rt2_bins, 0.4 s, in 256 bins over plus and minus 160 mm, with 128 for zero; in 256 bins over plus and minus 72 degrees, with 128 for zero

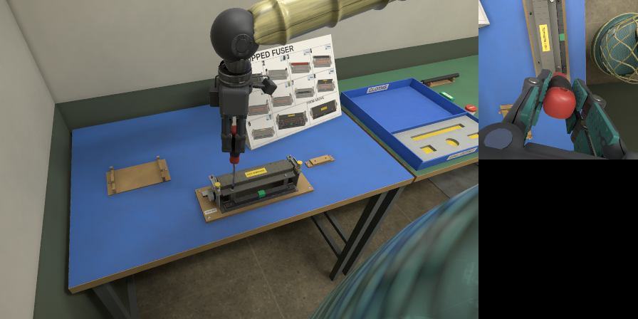R 575 -222 240, 0 0 -100, -76 65 0, 31. Base. Camera 174 101 671, 55 -47 -69, -63 -78 3

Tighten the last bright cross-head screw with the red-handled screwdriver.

0 129 130 127 128 128 207 206 128 128 128
